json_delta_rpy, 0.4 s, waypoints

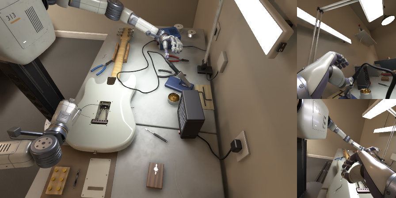R 380 -223 166, -49 49 -72, 11 86 50, 9, tips 16 34 124, 24 58 126, 7 57 126, -10 43 55, -22 42 51. L 692 245 163, 31 -90 -31, -50 12 -86, 42, tips 15 -18 125, 21 -75 125, 4 -75 125, -12 -76 122, -27 -78 109. Base. Camera 806 -482 716, -19 58 -79, 95 31 0

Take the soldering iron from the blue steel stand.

{"right": {"position": {"x": 1.3, "y": 1.5, "z": -0.1}, "rotation": {"roll": -0.1, "pitch": 0.1, "yaw": 0.0}, "grip": 0.00, "thumb": {"thumb_x": 0.5, "thumb_y": 10.5, "thumb_z": -3.7}, "index": {"index_x": -1.0, "index_y": -7.0, "index_z": -2.0}, "middle": {"middle_x": -0.4, "middle_y": -5.5, "middle_z": -2.2}, "ring": {"ring_x": -0.2, "ring_y": -0.2, "ring_z": 0.1}, "little": {"little_x": 0.5, "little_y": -0.4, "little_z": 0.4}}, "left": {"position": {"x": 5.5, "y": -14.7, "z": -2.7}, "rotation": {"roll": -0.1, "pitch": 0.3, "yaw": 0.1}, "thumb": {"thumb_x": -0.1, "thumb_y": 0.2, "thumb_z": 0.0}, "index": {"index_x": 0.0, "index_y": 0.3, "index_z": 0.3}, "middle": {"middle_x": 0.0, "middle_y": -0.3, "middle_z": -0.4}, "ring": {"ring_x": 0.0, "ring_y": -0.5, "ring_z": 0.0}, "little": {"little_x": 0.0, "little_y": -0.9, "little_z": 0.1}}}
